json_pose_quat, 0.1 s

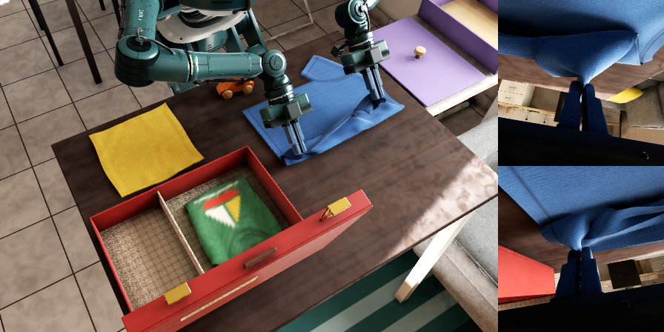R 551 -111 49, 71 -4 -70, 6 100 -1, 3. L 539 140 82, 71 -3 -70, 5 100 0, 5. Base. Camera 1060 -591 924, -49 32 -81, 55 83 0
{"right": {"position": [0.551, -0.111, 0.049], "rotation": [0.384, 0.025, 0.923, -0.014], "gripper": 0.003}, "left": {"position": [0.539, 0.140, 0.082], "rotation": [0.385, 0.023, 0.923, -0.009], "gripper": 0.005}, "base": [0.000, 0.000, 0.000]}

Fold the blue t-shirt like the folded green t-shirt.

{"right": {"position": [0.546, -0.111, 0.045], "gripper": 0.000}, "left": {"position": [0.528, 0.141, 0.064], "rotation": [0.384, 0.023, 0.923, -0.009], "gripper": 0.007}}
